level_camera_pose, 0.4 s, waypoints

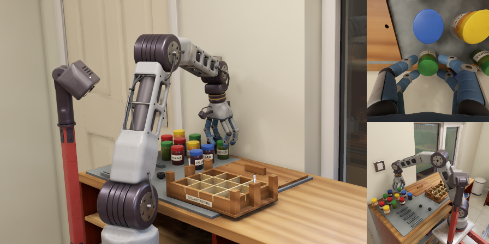R 113 532 2013, 9 99 9, -69 0 72, 39, tips 18 -27 146, 18 28 146, -18 27 146, -18 -27 146. Base. Camera 601, -1 22 98, 100 5 0
R528633753509599509431500572039t500500500i500500500m500500500r500500500 B500500500

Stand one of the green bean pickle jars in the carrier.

R528634753509599509431500572027t500507500i500494500m500492500r500507500
